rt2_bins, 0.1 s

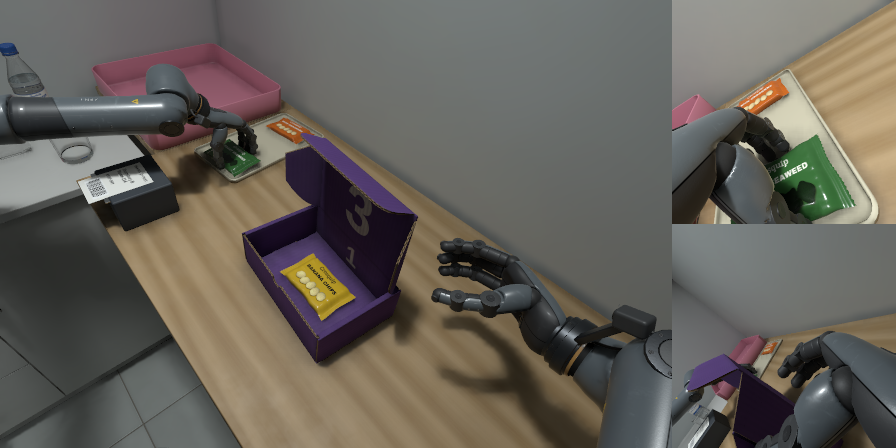R 588 -204 182, -44 88 -16, 89 43 -13, 67, tips 17 5 124, 27 88 125, 6 89 125, -16 89 121. L 649 381 21, 4 -9 -100, -99 -10 -3, 73, tips 17 -3 123, 28 -92 124, 6 -92 125, -17 -91 121. Base. Camera 258 -290 551, 54 46 -70, 70 -71 8

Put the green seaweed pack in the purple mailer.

0 128 128 128 128 128 128 77 128 128 128 128 128 128 128 128 128 128 128 128 129 128 128 128 128 128 68 128 128 128 128 128 128 128 129 128 128 128 128 128 128 128
